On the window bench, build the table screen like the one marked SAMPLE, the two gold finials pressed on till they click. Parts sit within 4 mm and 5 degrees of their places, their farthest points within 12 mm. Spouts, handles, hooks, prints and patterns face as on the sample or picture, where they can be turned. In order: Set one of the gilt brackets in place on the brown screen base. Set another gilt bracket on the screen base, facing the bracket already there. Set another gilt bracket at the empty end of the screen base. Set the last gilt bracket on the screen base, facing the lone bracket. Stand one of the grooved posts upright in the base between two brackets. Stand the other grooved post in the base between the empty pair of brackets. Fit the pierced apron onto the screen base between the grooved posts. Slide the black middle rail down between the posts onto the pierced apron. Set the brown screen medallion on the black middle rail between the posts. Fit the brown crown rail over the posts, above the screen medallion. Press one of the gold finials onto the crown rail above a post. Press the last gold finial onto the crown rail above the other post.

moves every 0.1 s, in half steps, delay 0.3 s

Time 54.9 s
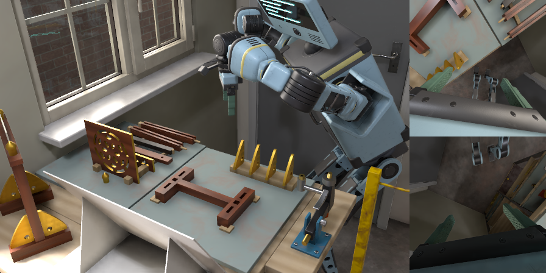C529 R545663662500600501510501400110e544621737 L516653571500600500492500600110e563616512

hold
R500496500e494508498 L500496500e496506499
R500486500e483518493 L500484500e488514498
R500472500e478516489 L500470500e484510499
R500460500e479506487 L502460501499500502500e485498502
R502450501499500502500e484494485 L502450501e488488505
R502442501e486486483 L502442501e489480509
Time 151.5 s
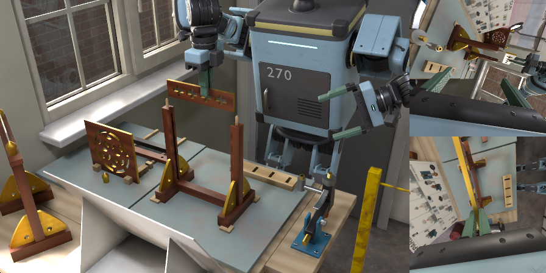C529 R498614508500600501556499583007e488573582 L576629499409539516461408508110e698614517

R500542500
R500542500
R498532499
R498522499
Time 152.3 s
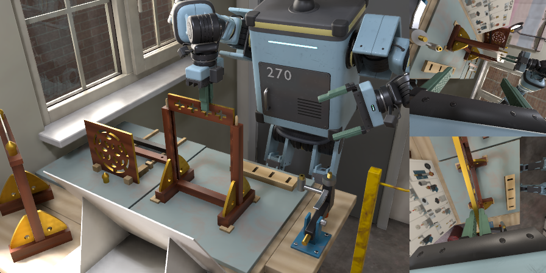C529 R498625508500600501556499583007e484577583 L576629499409539516461408508110e698614517

R500500500
R498508499
R500522500
R500544500
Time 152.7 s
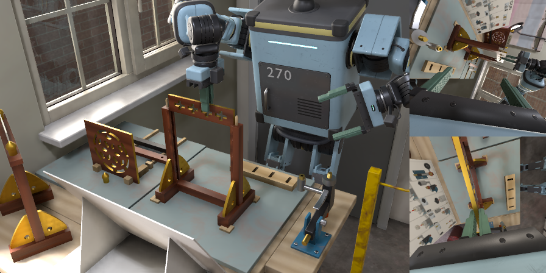C529 R498625508500600501556499583007e484577583 L576629499409539516461408508110e698614517

R500562500e490516499
R500574500e488524498
R500574500
R500578500
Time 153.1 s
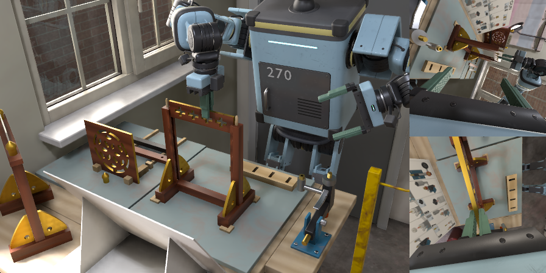C529 R498634508500600501556499583007e482580583 L576629499409539516461408508110e698614517

R500578500
R500576500
R500576500
R500578500
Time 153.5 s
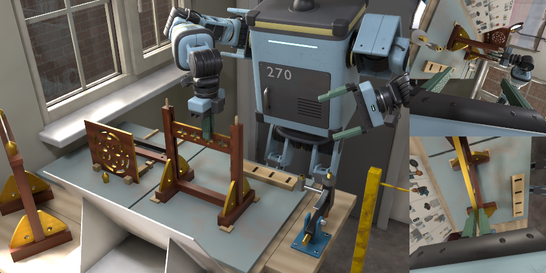C529 R498651508500600501556499583007e479587582 L576630499410539516461408508110e698614517

R500578500
R500578500
R501574498
R500568500
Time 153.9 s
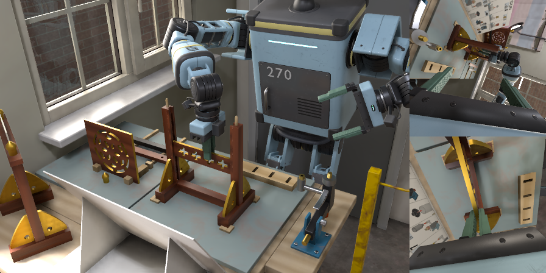C529 R498668508500600501556499583007e478596580 L576629499409539516461408508110e698614517

R500558500
R500544500
R500532500
R500520500
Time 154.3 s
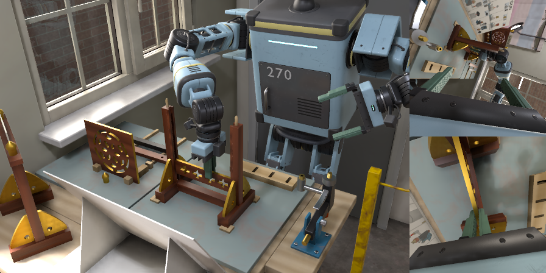C529 R498683508500600501556499583007e479604578 L576629499409539516461408508110e698614517

R500512500
hold
hold
hold
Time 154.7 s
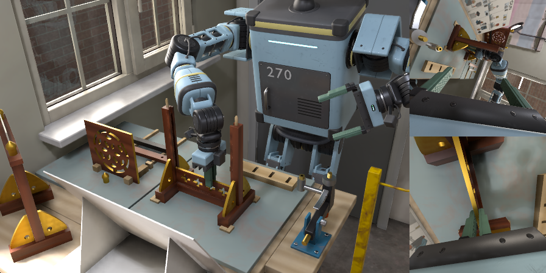C529 R498688508500600501556499583007e479607578 L576629499409539516461408508110e698614517

R500504500500502500534
hold
R500502500500500500500
hold
hold
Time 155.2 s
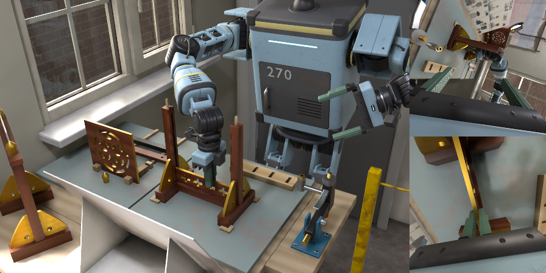C529 R498688508500600501556499583023e479607578 L576630499410539516461408508110e698614517

hold
R500486500500500500496
R500468500
R500438500
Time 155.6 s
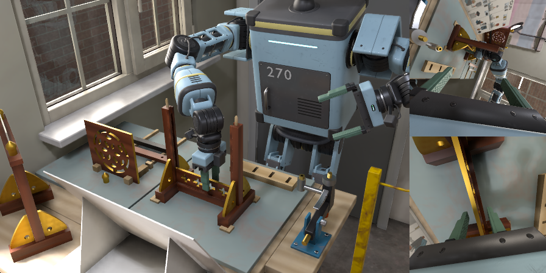C529 R498688508500600501556499583041e479607578 L576629499409539516461408508110e698614517

R500414500
R500396500
R500390500
R500386500e507438511
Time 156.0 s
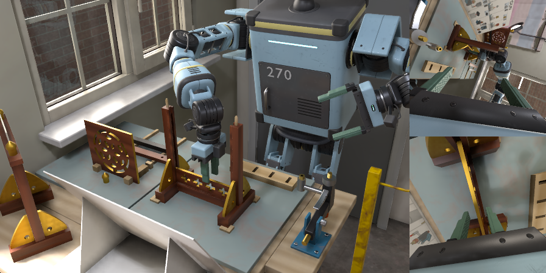C529 R498676508500600501556499583037e478600579 L576629499409539516461408508110e698614517

R500388500
R502386501
R501390502499500502500
R495412509494494505500
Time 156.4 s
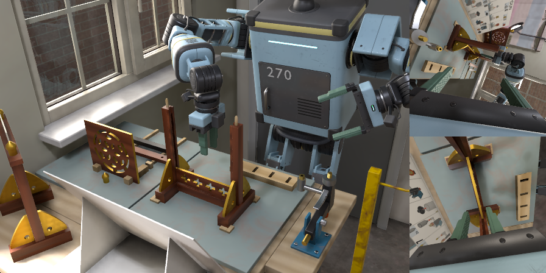C529 R498652508500600501556499583037e479587582 L576630499410539516461408508110e698614517

R490442520489488509500
R482482532478480516500
R478514544473472521500
R473540554470470522500
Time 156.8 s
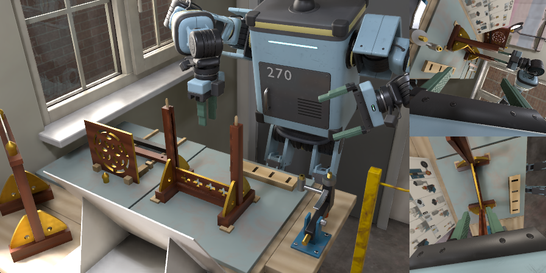C529 R497632510496600496552505585037e479577587 L576629499409539516461408508110e698614517

R468558565470472522500
R467568574479480514500
R465572579
R459572579506504495500e460530563
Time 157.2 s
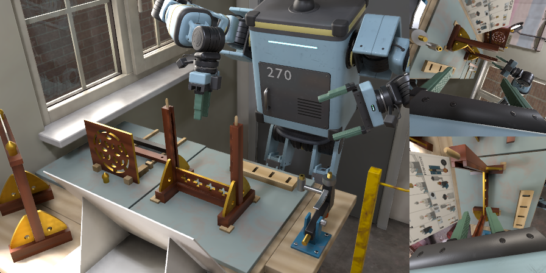C529 R491640521483595472531532590037e466575605 L576629499409539516461408508110e698614517

R456572583514514488500e468530557
R454570582519518485500
R454570582519520485500
R452572583519518485500
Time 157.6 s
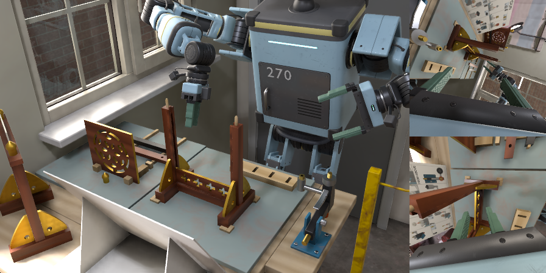C529 R483655539485595473532530590037e456582620 L576629499409539516461408508110e698614517

R450568581515516484500
R449566578513512485500
R449566578508510486500e484556573
R447564578506508487500
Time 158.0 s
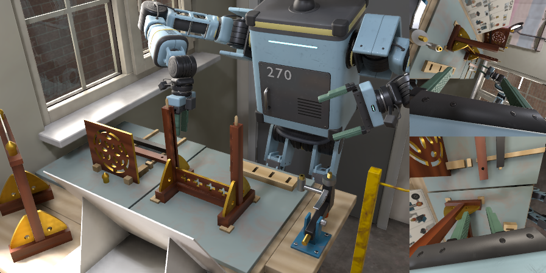C529 R472670557494599487547514587037e450592633 L576629499409539516461408508110e698614517

R445562577504504487500e496556580
R447556572502504486500e503550578
R450556568502504488500e507538565
R461546553500502492500
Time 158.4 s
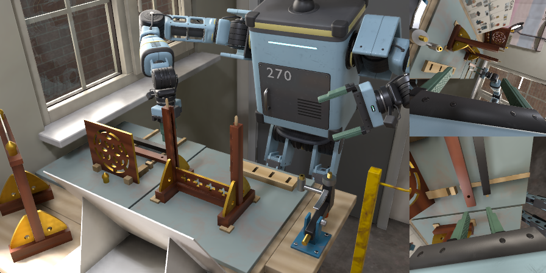C529 R461684574504600492553504585037e448603650 L576629499409539516461408508110e698614517

R475530534500500494500
R487514517
R496504505
hold
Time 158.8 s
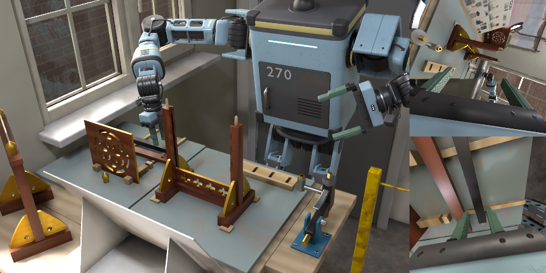C529 R452694585512599493554500584037e449609661 L576629499409539516461408508110e698614517

R500500500
hold
R500512500
R500528500
R500536500
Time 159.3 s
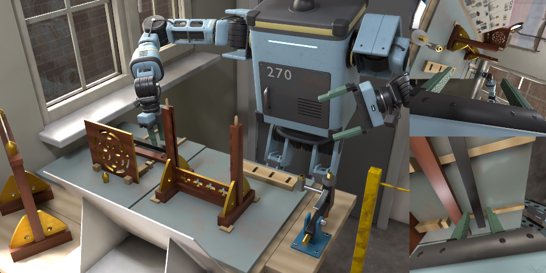C529 R452694586512599493554500584037e450610661 L576629499409539516461408508110e698614517

R499534498
R500524500
hold
hold
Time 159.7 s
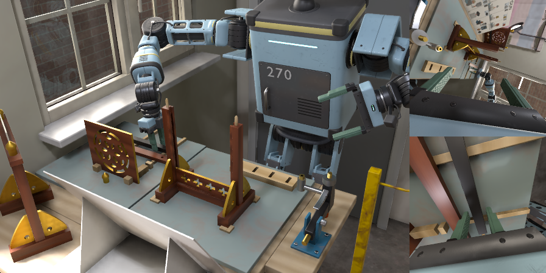C529 R452701586512599493554500584037e449612659 L576629499410539516461408508110e698614517

R500498500500500500463
hold
hold
hold
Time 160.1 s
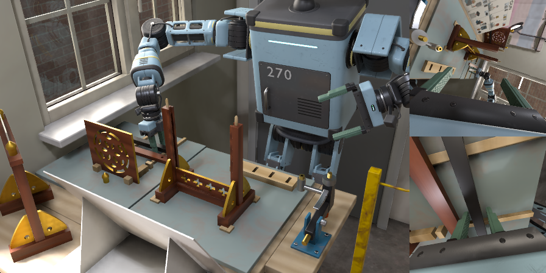C529 R452702586512599493554500584031e449612659 L576629499409539516461408508110e698614517

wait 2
R500490500
R501476498
R502456494498500499500
R508440488492498498500
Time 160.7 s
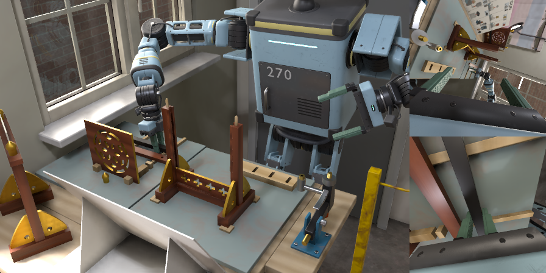C529 R452702586512599493554500584021e449612659 L576629499409539516461408508110e698614517

R521428471481494494500
R533422454470488489500
R543416442464484487500e505486518
R547414435466484489500
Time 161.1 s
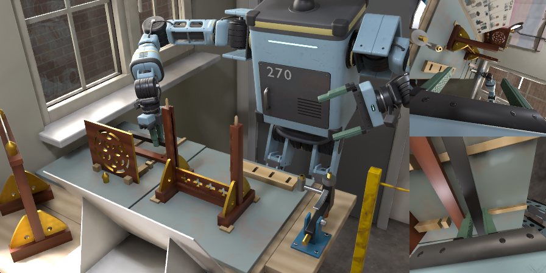C529 R453691584513598488553503585021e450610663 L576629499409539516461408508110e698614517

R547412435473484492500
R545412441483484495500
R542414444494486500500
R542414446501486502500
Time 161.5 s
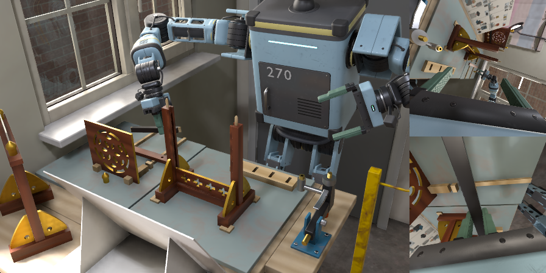C529 R462673571523591467545520587021e450607664 L576630499409539516461408508110e698614517

R542412446503486503500e496452432
R542414446503486503500e500448431
R542414446503486503500e505448428
R541416448503486503500e510452428
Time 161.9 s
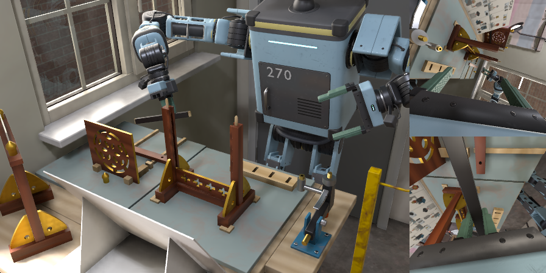C529 R472654559527590466535523591021e449599652 L576629499410539516461408508110e698614517

R542412446503486505500e516448427
R542414446505486504500e520452427
R540416445505488504500e527452425
R539426441505492504500e535452421
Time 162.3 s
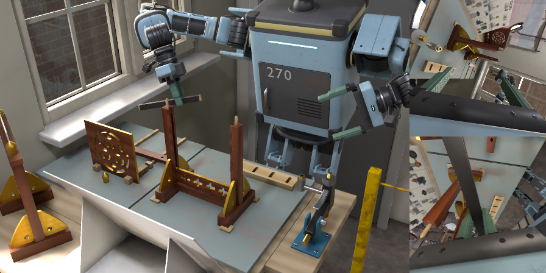C529 R481635547528592472524522595021e451588636 L576630499410539516461408508110e698614517

R539444434509504505500e542454417
R539462426513516506500e550460411
R538486417519530508500e563464402
R536502411520540508500
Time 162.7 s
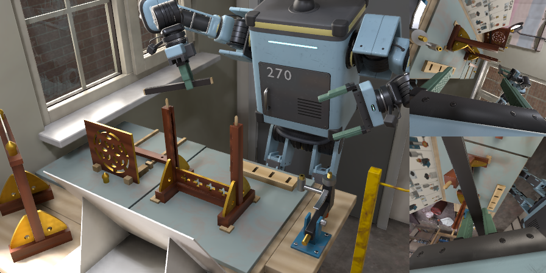C529 R489618535527594478517518597021e459577619 L576629499410539516461408508110e698614517

R534516408522546509500
R531526411522548509500
R520532441515532507500
R508536473507516504500
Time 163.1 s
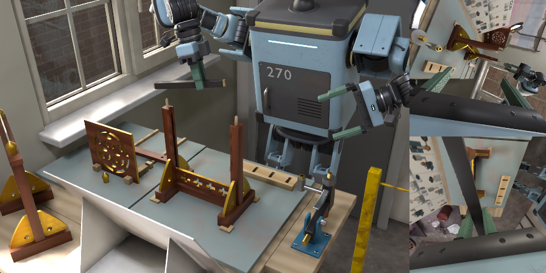C529 R497616516518598486539506592021e475572596 L576629499409539516461408508110e698614517

R498524493
hold
hold
hold
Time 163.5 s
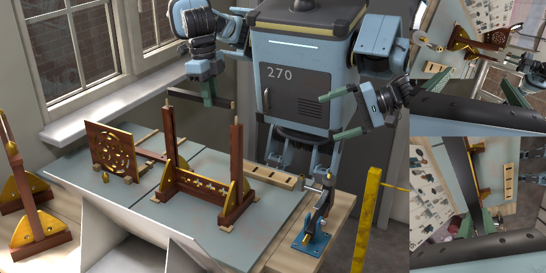C529 R501622505511599494557499582021e483574585 L576630498409539516461408508110e698614517

hold
R499500502
R499510502
R500526500
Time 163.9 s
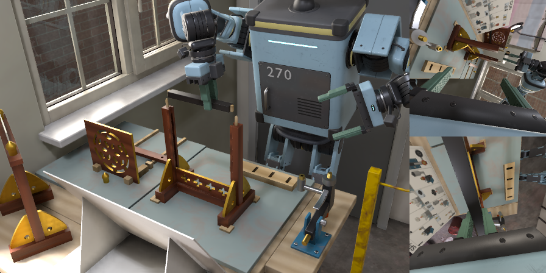C529 R501623505511599493557499582021e483574585 L576629499409539516461408508110e698614517

R500540500
R500542500
R502536501
R502526501
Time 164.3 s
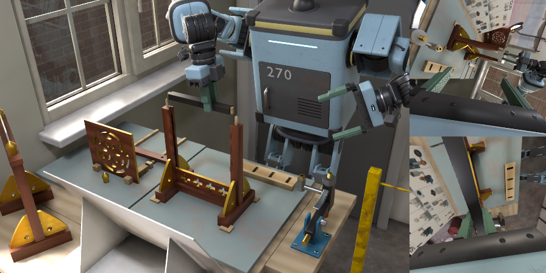C529 R501627506511599493557499582021e482576585 L576629499409539516461408508110e698614517

R500514500
hold
hold
hold
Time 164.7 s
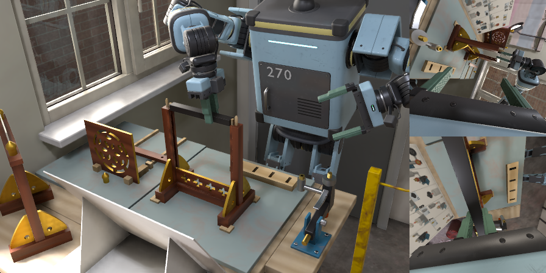C529 R501634506511599493557499582021e480578585 L576629499409539516461408508110e698614517

R500510500
R500522500
R500542500
R499558502
R500568500
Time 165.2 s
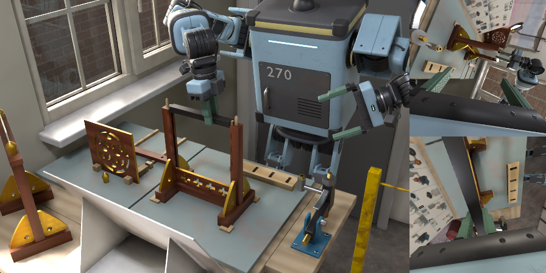C529 R501635506511599493557499582021e480579585 L576629499409539516461408508110e698614517

R500572500
R500574500
R500572500
R502572501
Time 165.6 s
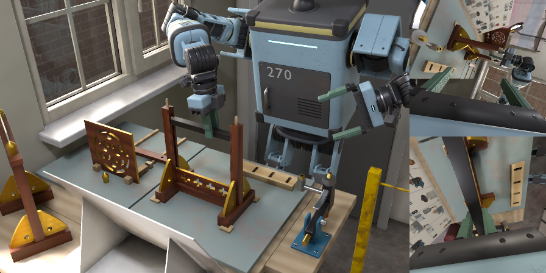C529 R501648506511599493557499582021e478586584 L576629499410539516461408508110e698614517

R500572500
R500572500
R500568500
R500562500
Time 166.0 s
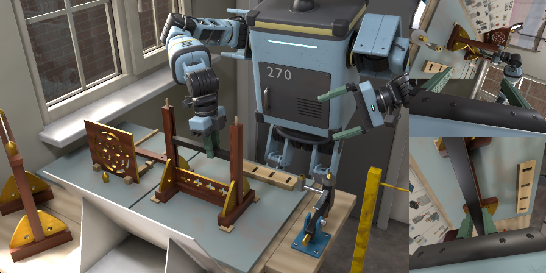C529 R501665506511599493557499582021e477593582 L576629499409539516461408508110e698614517

R500550500
R500536500
R499526502e502508494
R500518500e503502497
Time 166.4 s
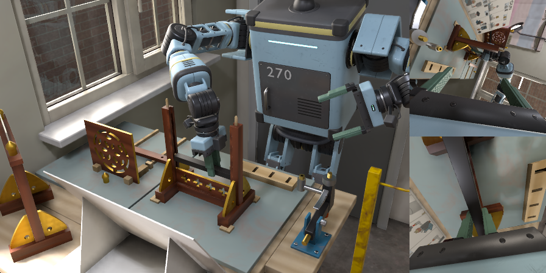C529 R502679506511599493557499582021e477601580 L576629499410539516461408508110e698614517

R500510500
hold
R500504500
hold
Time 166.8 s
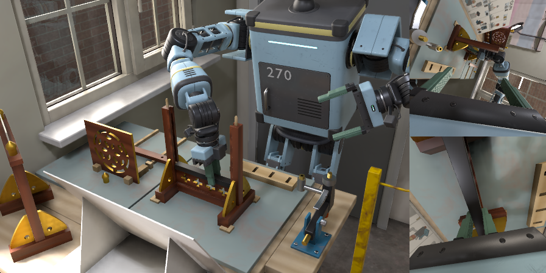C529 R501684506511599493557499582021e477602580 L576629499409539516461408508110e698614517

hold
R500504500500500500517
hold
hold
hold
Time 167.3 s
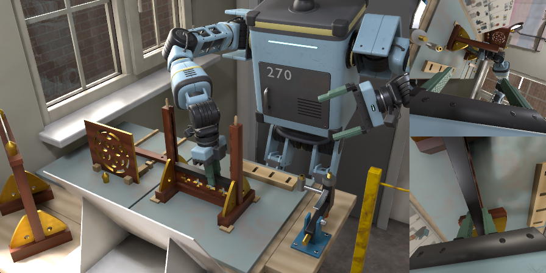C529 R501684506511599493557499582022e477602580 L576630499409539516461408508110e698614517

hold
hold
hold
R500488500500500500497
